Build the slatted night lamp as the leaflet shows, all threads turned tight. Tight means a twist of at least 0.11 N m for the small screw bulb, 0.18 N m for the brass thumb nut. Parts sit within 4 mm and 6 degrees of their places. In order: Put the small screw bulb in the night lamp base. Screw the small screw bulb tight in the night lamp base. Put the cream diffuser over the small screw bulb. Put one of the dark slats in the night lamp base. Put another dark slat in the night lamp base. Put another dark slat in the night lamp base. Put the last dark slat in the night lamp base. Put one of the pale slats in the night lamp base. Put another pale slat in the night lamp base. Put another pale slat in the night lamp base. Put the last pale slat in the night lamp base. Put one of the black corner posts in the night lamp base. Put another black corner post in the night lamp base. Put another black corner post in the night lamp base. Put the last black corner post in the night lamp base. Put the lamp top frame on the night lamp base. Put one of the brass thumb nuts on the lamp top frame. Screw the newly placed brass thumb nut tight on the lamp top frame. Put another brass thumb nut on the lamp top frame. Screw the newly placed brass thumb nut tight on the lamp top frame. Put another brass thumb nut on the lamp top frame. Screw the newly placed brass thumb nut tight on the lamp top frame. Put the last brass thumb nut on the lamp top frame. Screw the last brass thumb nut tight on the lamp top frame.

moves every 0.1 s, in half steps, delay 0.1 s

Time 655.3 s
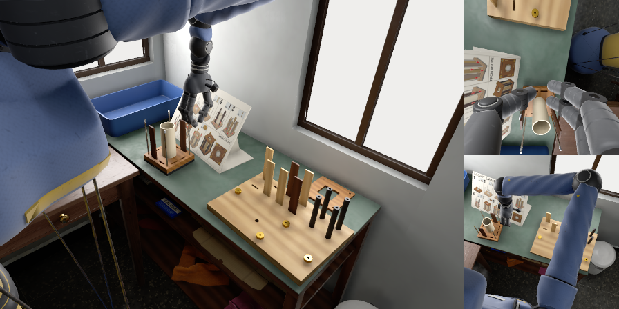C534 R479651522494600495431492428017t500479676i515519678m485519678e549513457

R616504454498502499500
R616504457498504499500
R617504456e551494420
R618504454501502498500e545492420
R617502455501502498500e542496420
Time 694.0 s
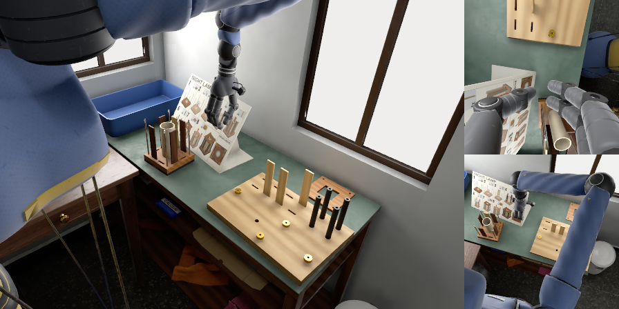C534 R502653522495600496429493430018t500479677i515520678m485519678e555512449

R602504421500502500500e557496409
R597506420498504499500e554500406
R599504421e551498404
R593514425498502499500e543506410
R588520431
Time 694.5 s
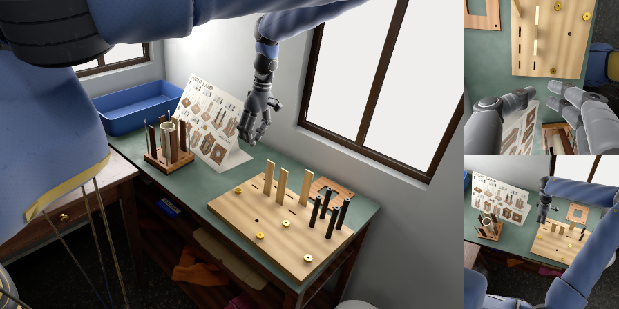C534 R530655500495600496427493432018t500479677i515520678m485519678e571511423

R569530444498502499500e531540429
R540534469e522554453
R516530485501502498500e507538482
R501514496e502516494
hold
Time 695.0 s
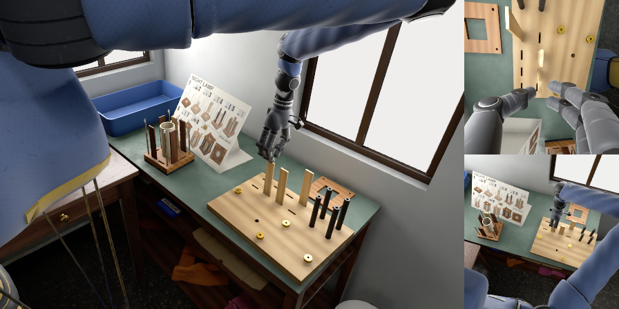C534 R544663490495600496426493433018t500479677i515520678m485519678e578519407

hold
hold
hold
R497516500
R497534500
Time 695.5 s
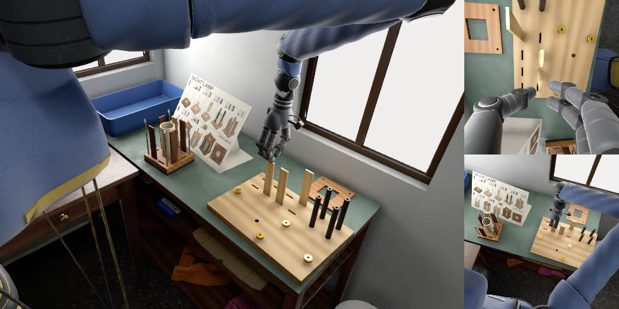C534 R544665490495600496426494433018t500479677i515520678m485519678e578520407

R497538500
R497530500
R497514500
R497502497
hold
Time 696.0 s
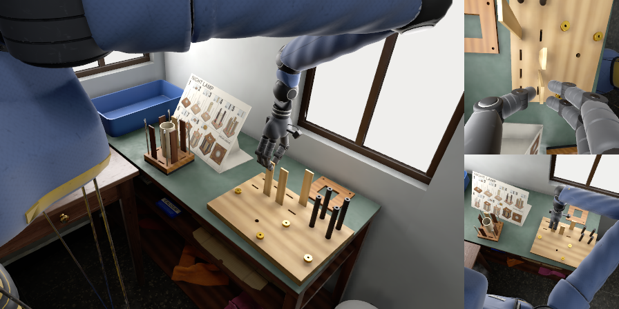C534 R544672490495600496426493433018t500479677i515520678m485519678e578524409

hold
Rt500505500i500496500m500497500
R497498500i500495500m500496500
Rt500505500i500495500m500496500
Rt500505500i500495500m500496500
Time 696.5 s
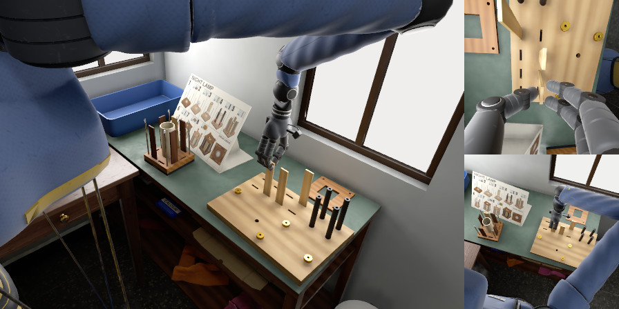C534 R544672490495600496426494433010t500483677i515516678m485516678e578524409

Rt500505500i500495500m500496500
Rt500505500i500495500m500496500
Rt500501500i500499500m500499500
Rt500507496i500495497m500496498
Rt500514493i500489495m500490496
Rt500519490i500485493m500486494
R496494499
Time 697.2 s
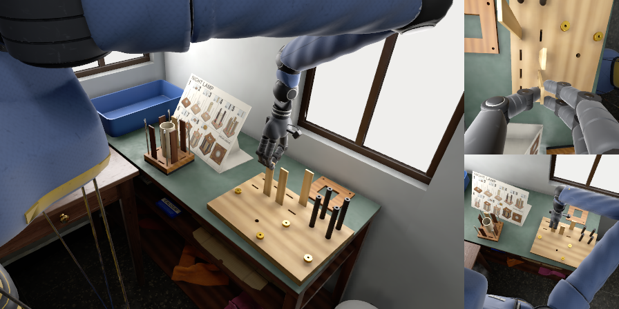C534 R544672490495600496426494433001t500489676i515512678m485512678e578524409

R496478499
R497462500498500499500
R497458500
R497462500e501480496
R497476500e500484500
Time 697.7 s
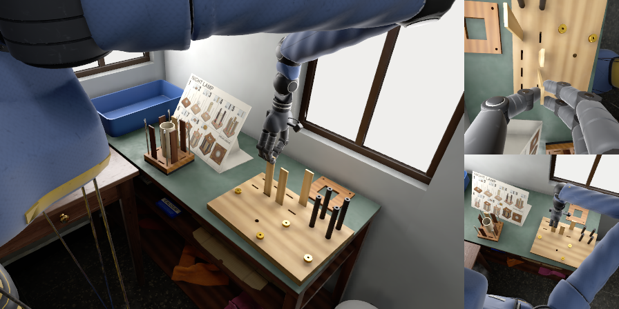C534 R544664490495600496426494433000t500489676i515511678m485512677e578519407

R497490500
hold
hold
R490470502
R479442506500498500500
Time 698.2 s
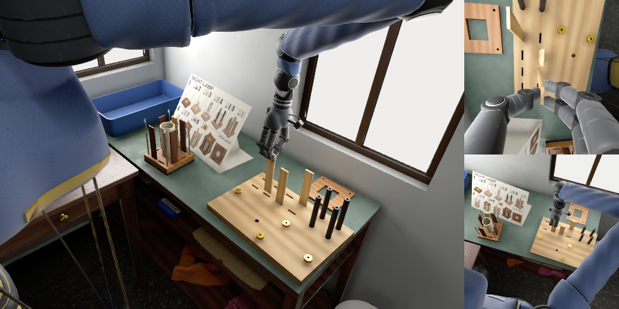C534 R543661490495600495426493433000t500489676i515511678m485512677e578517407

R448426518
R416424531499498502500e481466544
R394434544e472468566
R383446547497498500500e469476573
R380452548e462484581
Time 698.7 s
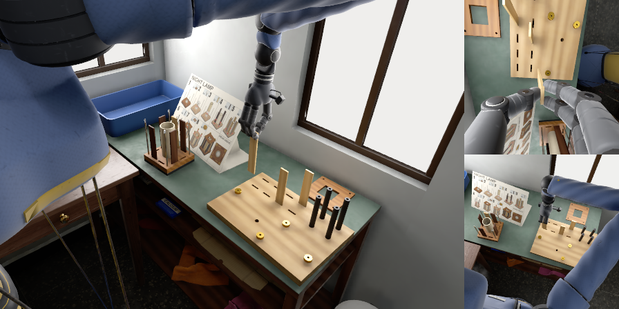C534 R524645498495600495427493432000t500489676i515511678m485512677e574509415

R383454545500498500500e461486577
R383452545502496501500e456482576
R380452545e452484577
R379450546499498502500e447484581
R382452546499498502500e442484580
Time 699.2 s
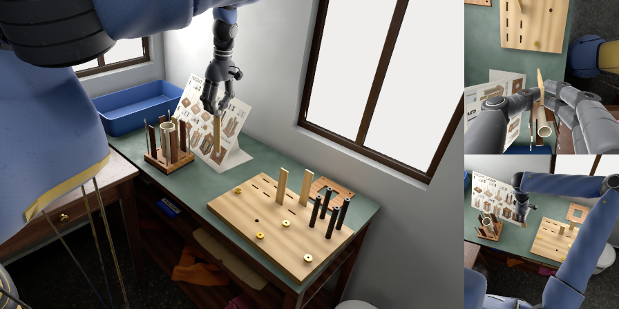C534 R493632511495600496429493430000t500489676i515511678m485512677e562503437

R382452546499498502500e435480579
R380450548e432480576
R379452546499498502500e428480575
R380454545
R381466543502496501500
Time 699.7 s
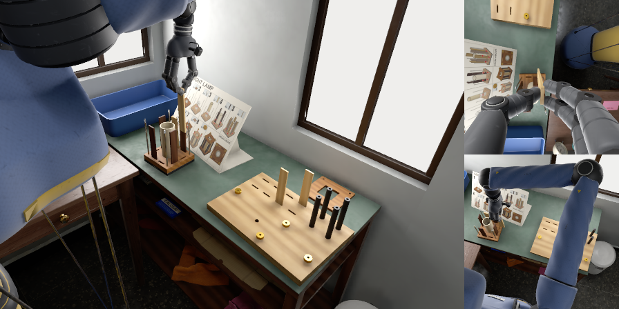C534 R461620524495600494430492429000t500489676i515511678m485512677e543497460

R384486543502496501500
R419542530
R457596516500498500500e469566539
R488626505502498501500t500517492m500486494e486582525
R498632499502498501500e492588519
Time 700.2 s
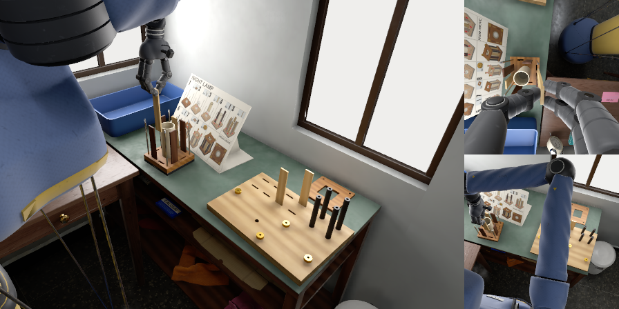C534 R439630532495600494432492427000t500489676i515511678m485512677e526503476

R501628496
R498618496503498500500
R498590496
R500558497
R500528497
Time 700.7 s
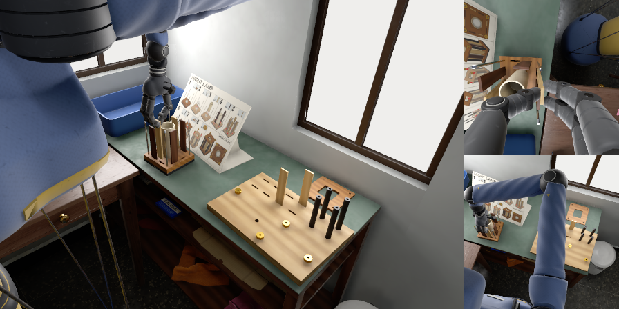C534 R439661532494600494433492426000t500489676i515511678m485512677e522526481

hold
hold
hold
R499500502
R500502503
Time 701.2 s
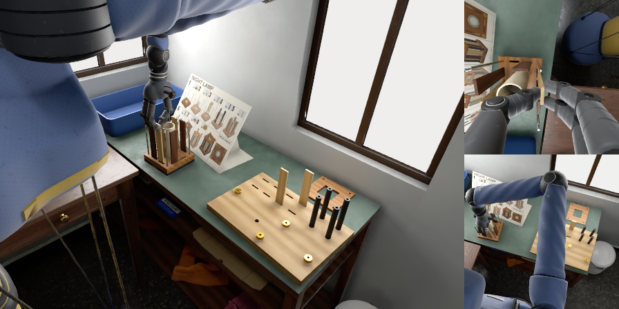C534 R440662532494600494433492426000t500489676i515511678m485512677e522527481

R500504503
R499506502
R497506500
R497504500
R498504499
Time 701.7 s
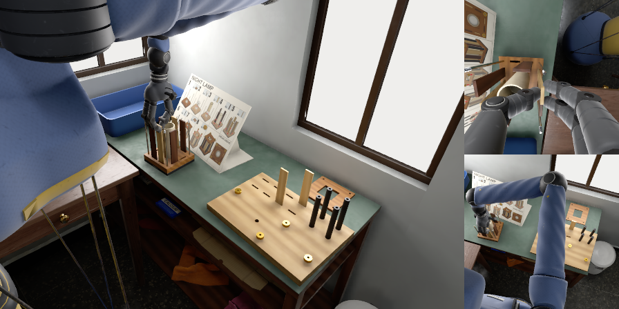C534 R440664533494600494433492426000t500489676i515511678m485512677e522528481

R497506497
R497498500
R497498500
hold
hold
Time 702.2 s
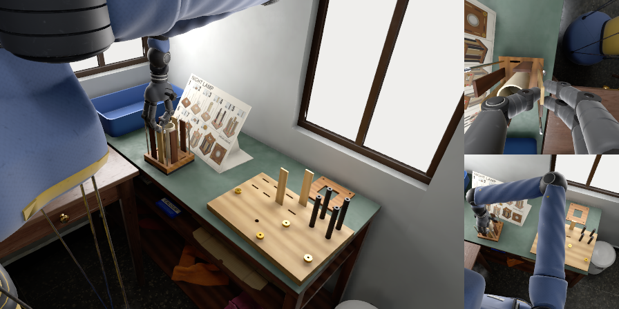C534 R440665533494600494433492426000t500489676i515511677m485512677e522529481

hold
hold
R497498497
R497492497
R497486500
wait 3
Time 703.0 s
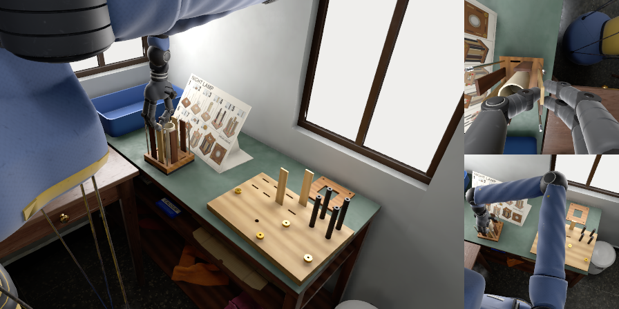C534 R440663533494600494433492426000t500489676i515511677m485512677e523528481

R496498499
R494498498
R494500498
R496502499
R497504500
R497504500
R497504500
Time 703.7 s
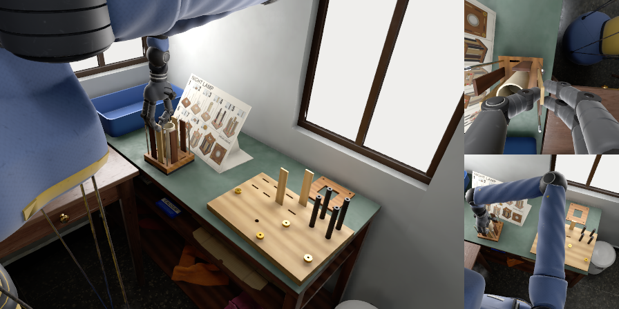C534 R440664533494600494433492426000t500489676i515511677m485512677e522529481

R496506499
R496506499
R498506499
R498508499
R497508500
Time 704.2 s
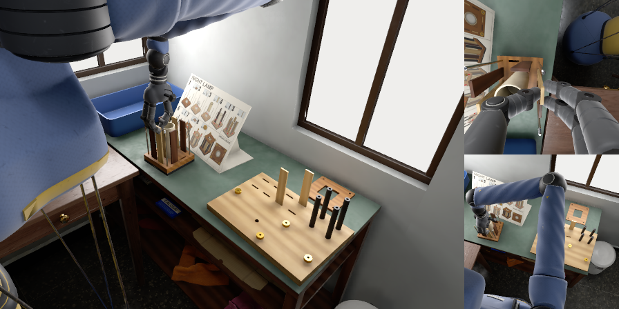C534 R440666532494600494433492426000t500489676i515511677m485512677e522530481

R497508500
R497508500
R497508500
R497508500
R497508500
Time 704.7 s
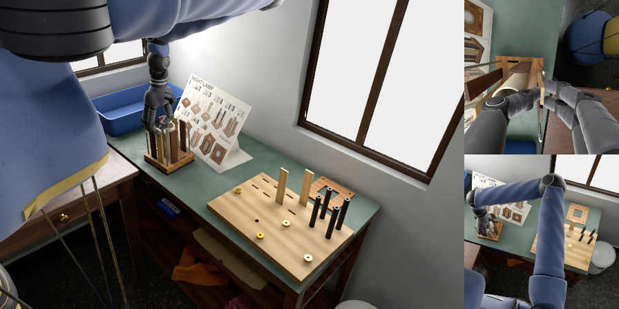C534 R440669533495600494433492426000t500489676i515511677m485512677e521532481

R498508499
R497506497
R496498499
hold
hold
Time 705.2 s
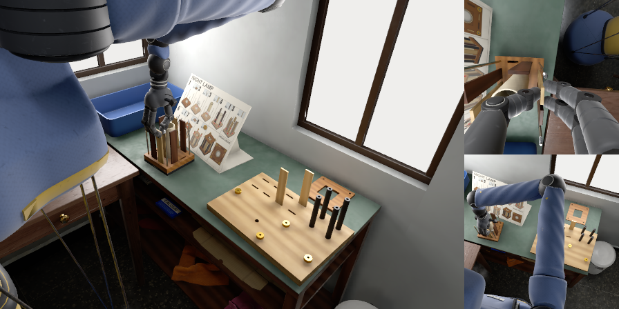C534 R440670533494600495433492426000t500489676i515511677m485512677e521533481

Rm500485493
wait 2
Rt500512495i500490496m500490496
Rt500503499i500497499m500497499
Rt500499500i500501500m500501500
Rt500498500i500502500m500502500
Rt500497500i500503500m500503500
Rt500495500i500504500m500504500
R498498499t500493500i500505500m500505500
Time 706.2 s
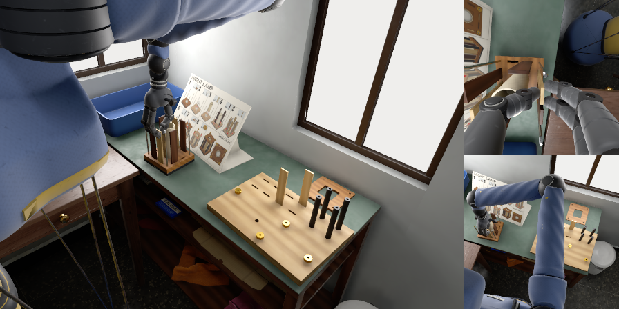C534 R439670533495600494433492426006t500486676i515514678m485514677e521533481

Rt500495500i500504500
hold
hold
R496492499i500501500
R497470500t500499500
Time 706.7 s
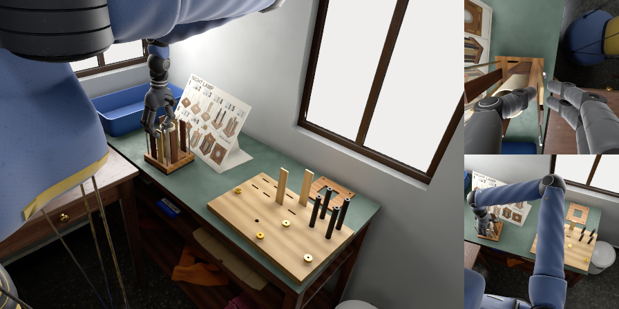C534 R440670533494600494433492426017t500480676i515519678m485519678e521533481

R501444498
R511416493
R529404485
R564430468e560448454
R596468453497502500500e577468437
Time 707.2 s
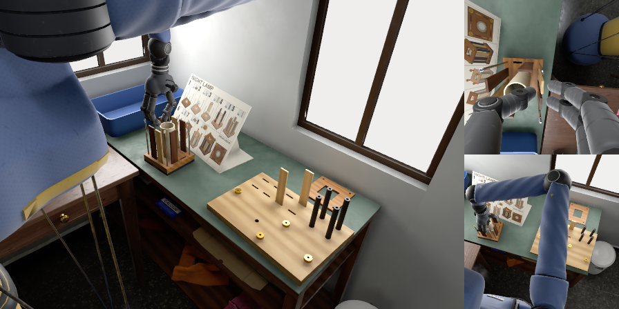C534 R443654531495600495433493426018t500479676i515519678m485519678e527522478

R612490446499504502500e586480424
R612502446500504500500
R611506447
R609506446498502499500
R609506446498504499500e566494417
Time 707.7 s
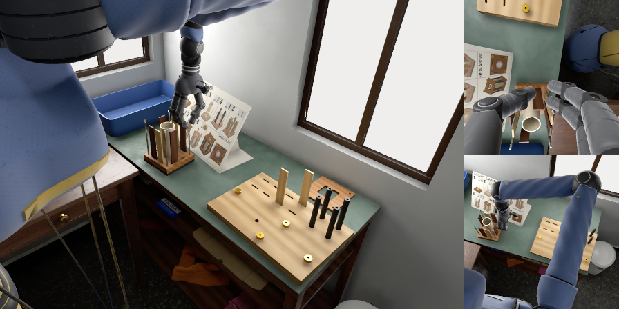C534 R472651517494600496431493428018t500479676i515519678m485519678e549516457

R609506446
R609504446498502499500
R611504447498504499500e554494412
R610504449e549492413
R610506449501502498500e547496406
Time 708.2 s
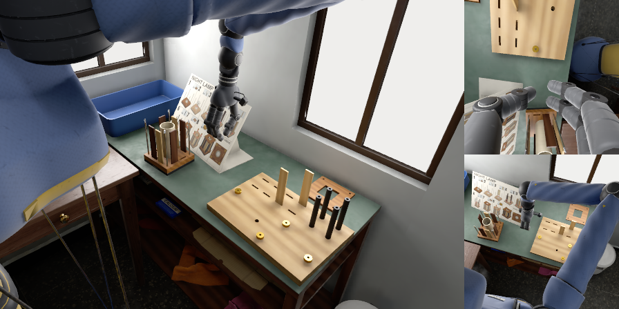C534 R506653501494600495429492430018t500479676i515519678m485519678e569514428

R609506446501502498500e541498409
R609504446500504497500
R611502447
R606512446498502499500
R600516451e520510430
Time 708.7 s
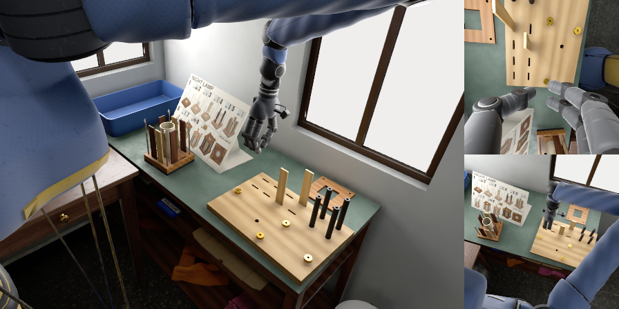C534 R534655488495600496427493432018t500479676i515519678m485519678e578513407

R585526459500504497500e516508445
R552532476
R523530488
R504518495
hold
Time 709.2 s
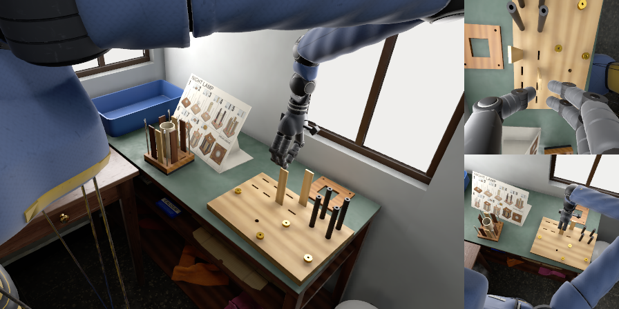C534 R554662479495600495426493433018t500479676i515519678m485519678e581516396

hold
hold
hold
R497500500e501514496
R496516499e501522498
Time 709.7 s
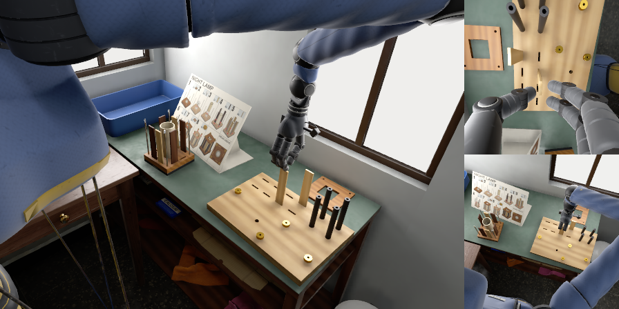C534 R554663479495600495426493433018t500479676i515519678m485519678e581518395

R497530497e499526507
R497532500
R496532499e502536501
R497516500e504532493
Re502518494
